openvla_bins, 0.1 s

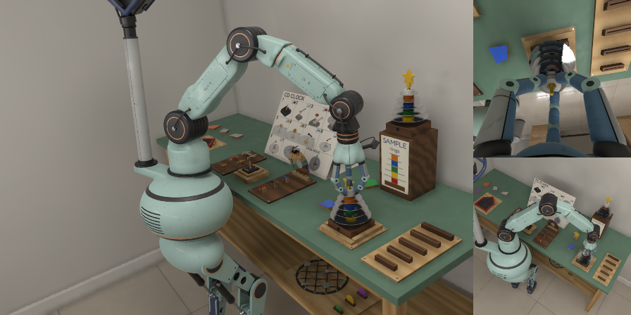R 336 89 1218, 14 91 38, -17 40 -90, 23, tips 0 -18 145, 17 5 145, -16 15 146. Base. Camera 742, -15 -91 -39

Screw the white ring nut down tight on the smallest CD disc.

128 128 128 129 133 130 14 128 128 128 128 129 128 128 127 127 128 128 128
